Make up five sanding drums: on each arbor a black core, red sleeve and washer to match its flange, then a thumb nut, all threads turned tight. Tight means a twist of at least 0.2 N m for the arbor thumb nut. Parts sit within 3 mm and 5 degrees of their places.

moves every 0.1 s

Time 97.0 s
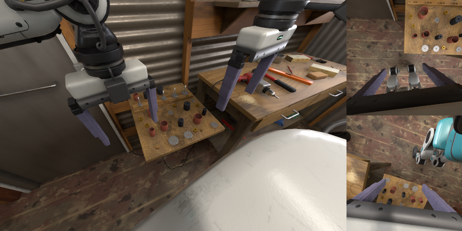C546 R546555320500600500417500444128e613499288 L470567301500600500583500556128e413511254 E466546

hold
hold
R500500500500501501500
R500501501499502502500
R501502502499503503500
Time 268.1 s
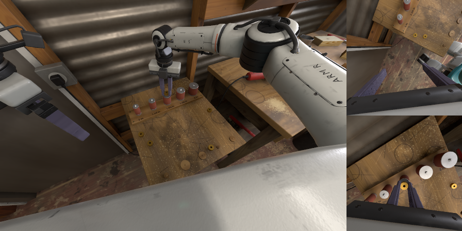C555 R490611363500600500596500471024e549531317 L422576293500600500588500453128e369527243 E488555

R500501501500555499500e498494498
R500501501500556499500
R500501501500556499500
R500501501500555499500
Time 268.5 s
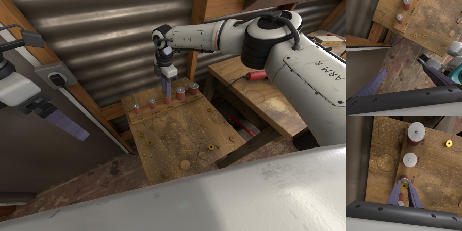C555 R490611363500600500552500414024e548529317 L422575293500600500588500453128e369527243 E488555

R500501500500555499500
R500501500500555499500
R500501500500551499510
R500500500500532500500
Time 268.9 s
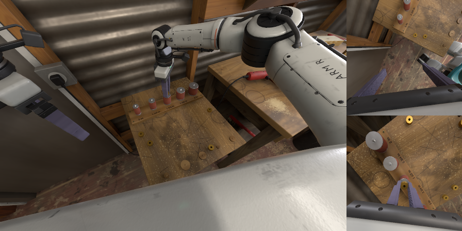C555 R490611363500600500468500405025e547527317 L422575293500600500588500453128e369527243 E488555

R500500500500512500500
hold
hold
hold
R500501500500476500500
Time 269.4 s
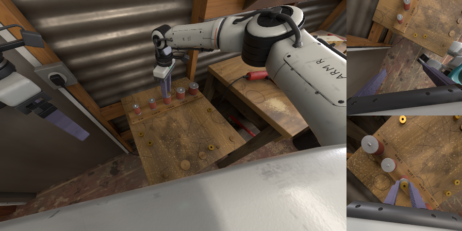C555 R490611363500600500464500407034e547527317 L422575293500600500588500453128e369527243 E488555

R500500500500453500500
R500500500500446500500
R500500500500445500500
R500500500500445500500
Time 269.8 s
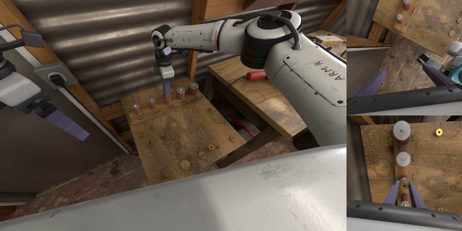C555 R490611363500600500538500407034e548529317 L422575293500600500588500453128e369527243 E488555

R500500501500445500500
R500500500500445500500
R500500500500445501500
R500500500500445501500
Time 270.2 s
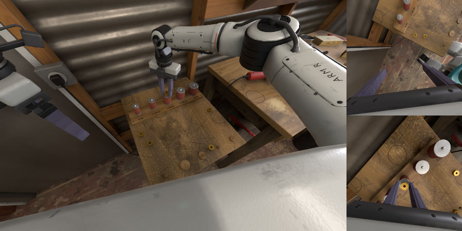C555 R490611363500600500590500456034e549530317 L422575293500600500588500453128e369527243 E488555

R500500500500445500500
R500500500500444500500
R500500500500445500500
R500500500500445500500
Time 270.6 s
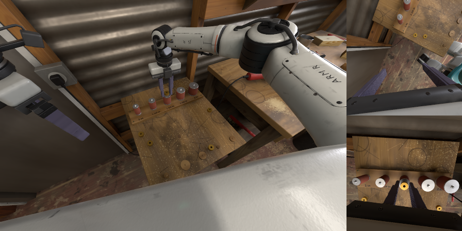C555 R490611363500600500589500546034e549532317 L422575293500600500588500453128e369527243 E488555

R500500500500445500500
R500500500500445500500e500500500
R500500500500445500500
R500499500500445501500
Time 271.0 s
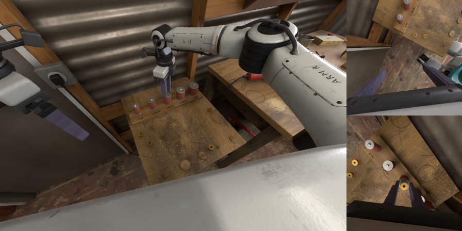C555 R490610363500600500526500597034e549532317 L422575293500600500588500453128e369526243 E488555

R501500500499445500500
R501500500500445500500
R499500500500445500500
R500500500500445500500
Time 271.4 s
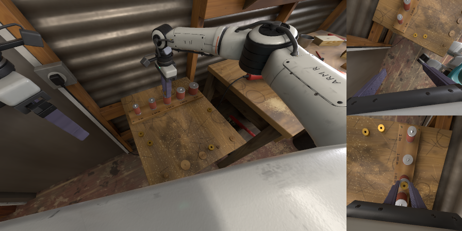C555 R491610363500600500456500590034e550533317 L423575293500600500588500453128e369526243 E488555

R499500500500444500500
R500500500500445500500
R500500500500445500500
R500500500500445500500
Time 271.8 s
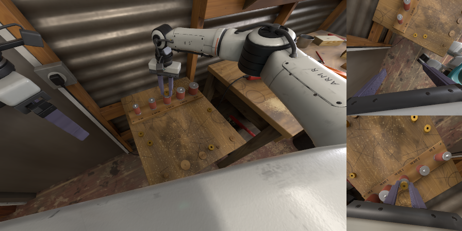C555 R490610363500600500402500517034e550534317 L422575293500600500588500453128e369526243 E488555

R500500500500445500500
R500500500500445500500e499499501
R500500500500448500500
R500500500500468500500
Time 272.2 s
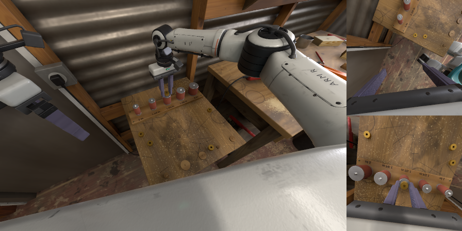C555 R490611363499600500420500441034e550535317 L422576293500600500588500453128e369527243 E488555

R500500500500489499500
R500500500
R500500500500500500480
hold
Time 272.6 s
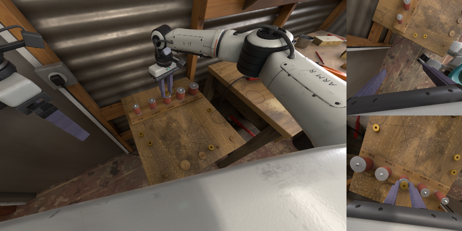C555 R490611363500600500426500433034e550535317 L422576293500600500588500453128e369527243 E488555

hold
hold
hold
hold
R500500500500523500500
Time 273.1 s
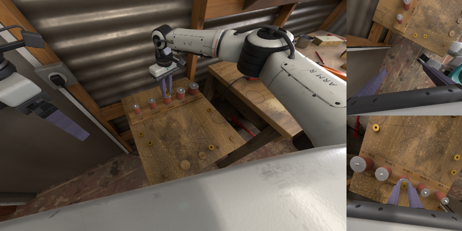C555 R490611363500600500423500436024e550535317 L422576293500600500588500453128e369527243 E488555

R500500500500546500500
R500500500500555500500
R500500500500555500500
R500500500500555500500
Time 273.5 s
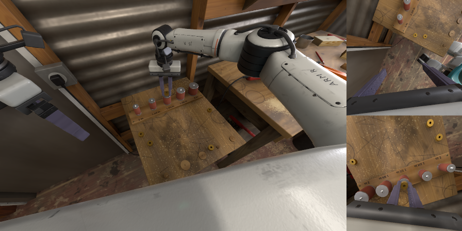C555 R491611363500600500401500512024e550534317 L422576293500600500588500453128e369527243 E488555

R500500500500555500500
R500500500500555500500
R500500500500555500500e497495500
R500500500500555500500
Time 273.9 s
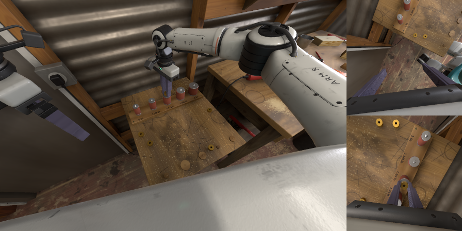C555 R491611363500600500441500581024e550533317 L422576293500600500588500453128e369527243 E488555

R500500500500555499500
R499500500500556500500
R499500500500556500500
R499500500500555500500
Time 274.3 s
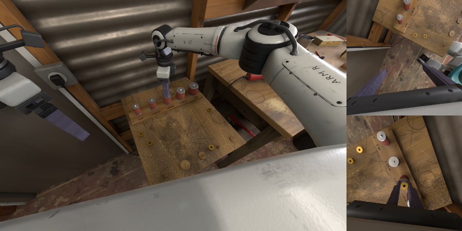C555 R491611363500600500521500598024e549532317 L422575293500600500588500453128e369527243 E488555

R499500500500555500500
R499500500500555500500
R500500501500555500500
R500500501500555500500
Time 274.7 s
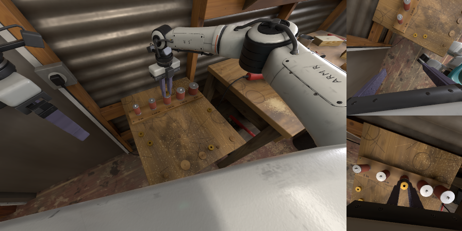C555 R491611363500600500586500551024e549532317 L422576293500600500588500453128e369527243 E488555

R500500501500555500500
R500500501500555500500
R500500501500556500500e498495500
R500500501500556500500
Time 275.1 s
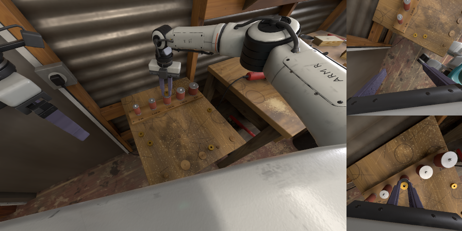C555 R490611363500600500596500471024e549530317 L422576293500600500588500453128e369527243 E488555

R500500501500555499500
R500500501500555499500
R500500501500555499500
R500500501500555499500
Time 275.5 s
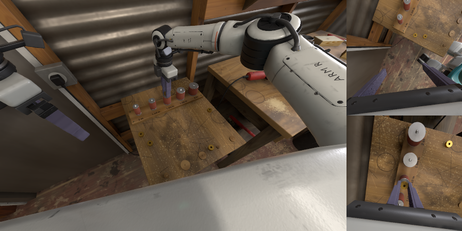C555 R490611363500600500543500410024e548529317 L422576293500600500588500453128e369527243 E488555

R500500501500555499500
R500500501500555499500
R500500500500552500510
R500500500500533500500
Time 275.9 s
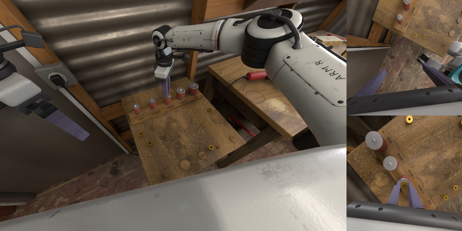C555 R490611363500600500468500405024e548528317 L422576293500600500588500453128e369527243 E488555

hold
hold
R500500500500500500500
hold
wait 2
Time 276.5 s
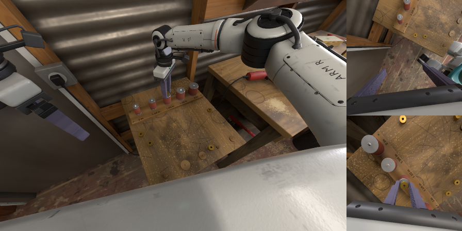C555 R490611363500600500464500407034e548528317 L422576293500600500588500453128e369527243 E488555

R500500500500477500500
R500500500500454500500
R501501500500445500500
R501501500500445500500
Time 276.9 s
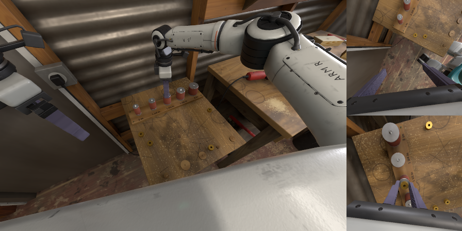C555 R491611363500600500518500402034e548529317 L422576293500600500588500453128e369527243 E488555

R500500500500445500500
R500500500500445500500
R500500500500445500500e499499500
R500500500500445500500
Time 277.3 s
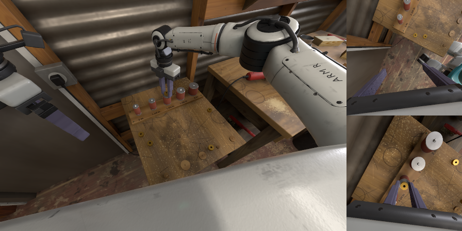C555 R491611363500600500584499446034e548530317 L422576293500600500588500453128e369527243 E488555

R499500500500444501500
R500500500500445501500
R500500500500445500500
R500500500500445500500
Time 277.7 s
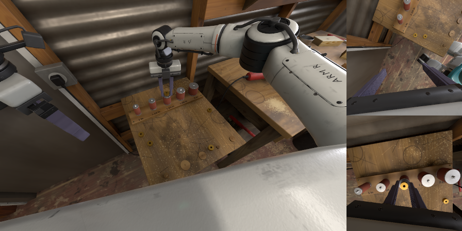C555 R490611363500600500596500526034e549531317 L422576293500600500588500453128e369527243 E488555

R500500500500445500500
R500500500500445500500
R500500500500445500500
R500500500500445501500
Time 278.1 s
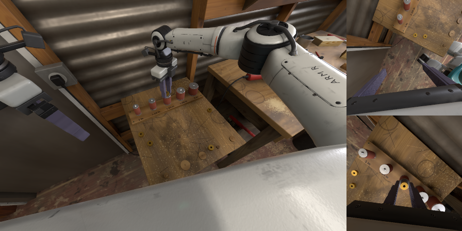C555 R490611363500600500546500589034e549532317 L422576293500600500588500453128e369527243 E488555

R500500500500445501500
R500500500500445500500
R500501500500445499500
R500500500500445500500
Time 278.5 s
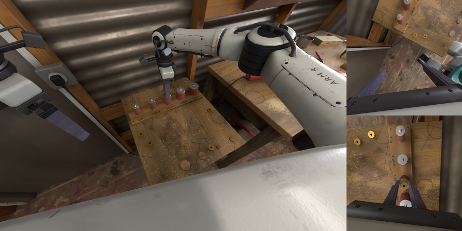C555 R490611363500600500465500594034e549534317 L422576293500600500588500453128e369527243 E488555

R500500500500445500500
R500500500500445500500
R499500500499445500500
R500500500500445500500
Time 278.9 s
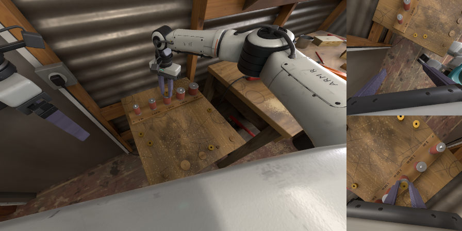C555 R490611363500600500407500538034e549535317 L422576293500600500588500453128e369527243 E488555

R500500500500444500500
R501500500500445500500
R500500500500445500500
R500500500500449500500
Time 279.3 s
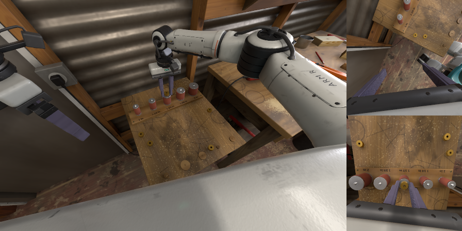C555 R491611363500600500410500457034e550535317 L422576293500600500588500453128e369527243 E488555

R500500500500468500500
R500500500500488500500
hold
R500500500500500500480
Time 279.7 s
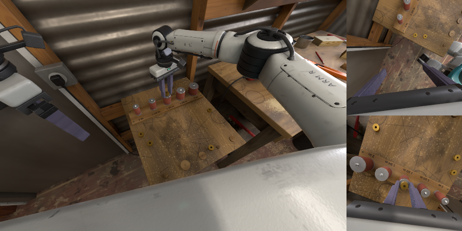C555 R491611363500600500426500433034e550536317 L422576293500600500588500453128e369527243 E488555

hold
hold
hold
hold
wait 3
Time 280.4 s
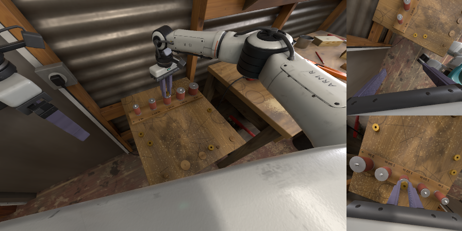C555 R491611363500600500426500433024e550536317 L422576293500600500588500453128e369527243 E488555

R500500500500524500500
R500500500500547499500e499496500
R500500500500554499500
R500500500500555500500
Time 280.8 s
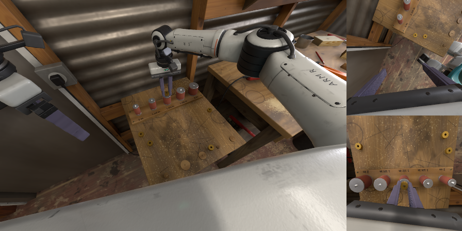C555 R491611363500600500402500481024e549534317 L422576293500600500588500453128e369527243 E488555

R500500500500555500500
R500500500500555500500
R500500500500555500500
R500500500500555500500
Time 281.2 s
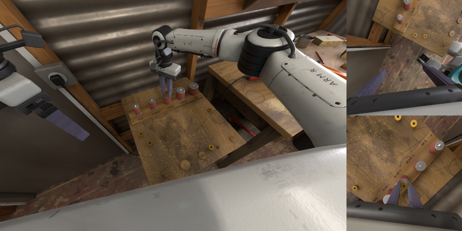C555 R491611363500600500420500560024e550534317 L422576293500600500588500453128e369527243 E488555

R500500500500555500500
R500500500500556499500
R500500500500556499500e497495499
R500500500500555500500
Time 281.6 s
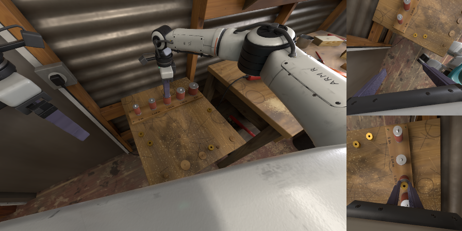C555 R491611363500600500490500600024e549533317 L422575293500600500588500453128e369527243 E488555

R500500500500555500500
R500500500500555500500
R500501500500555500500
R500502500500555500500
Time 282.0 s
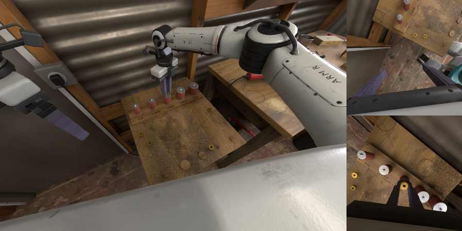C555 R491611363500600500566500575024e549532317 L422575293500600500588500453128e369526243 E488555

R500503500500555500500
R500503500500555500500
R500503500500556499500
R500503500500556499500
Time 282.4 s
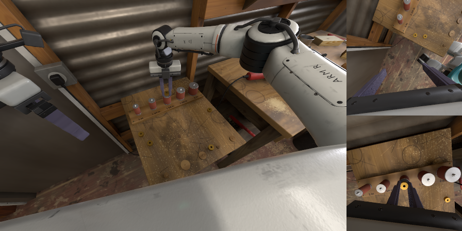C555 R490611363500600500600500501024e549531317 L422575293500600500588500453128e369526243 E488555

R500503500500555500500
R500502500500555500500e498495500
R500501500500555500500
R500500500500555500500
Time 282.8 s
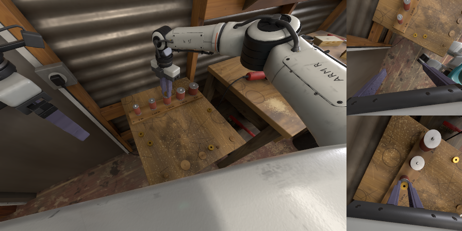C555 R491612363500600500569500427024e549530317 L422576293500600500588500453128e369527243 E488555

R500500500500555499500
R500500500500556500500
R500500500500557500500
R501500501500553500509
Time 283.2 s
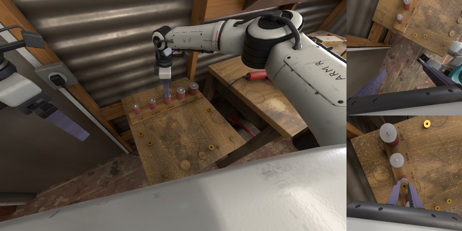C555 R491611363500600500493500400024e548528317 L422576293500600500588500453128e369527243 E488555

R500500501500533500500
hold
hold
hold
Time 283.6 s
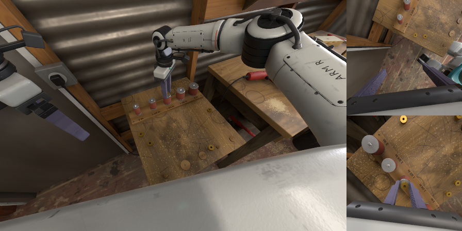C555 R491611363500600500465500406034e548528317 L422576293500600500588500453128e369527243 E488555

R499500499
hold
hold
hold
R500489500 L500500500500477500460
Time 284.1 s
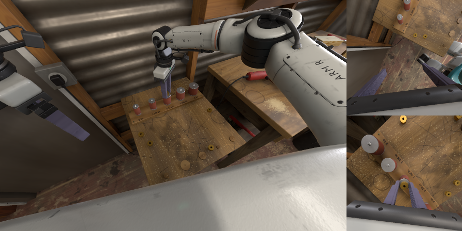C555 R490612363500600500465500406034e548528317 L422576293500600500588500453128e369527243 E488555

R500480500500497500505 L500500500500454500460
R500484500500478500500 L500500500500445500460
R500495500500456500500 L500500500500445500460e500495498
R500500500500446500500 L500500501500445500460
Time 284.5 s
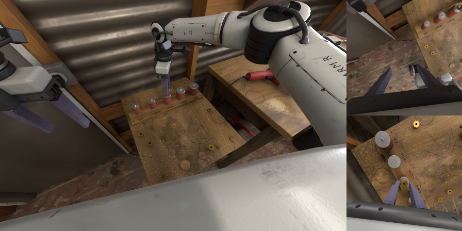C555 R490606363500600500497500400034e549525317 L423576293500600500597500526088e369525243 E488555

R500501500500445500500 L500500500500445500460
R500501500500445500500 L500500500500445500460
R501500500500445500500 L500500500500445500460
R501500500500445500500 L500500500500445500477e500495498
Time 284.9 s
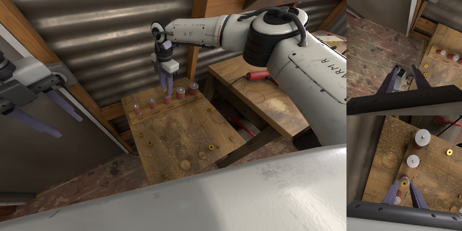C555 R490606363500600500564500423039e549527317 L422576293500600500555500584052e369525243 E488555

R500500500500445500500 L500500500501445500500
R500500500500445500500 L500500500501445500500
R501500498500448500500 L501501500500448500500
R509500489500463500500e517494501 L509507505500463500500e504495508
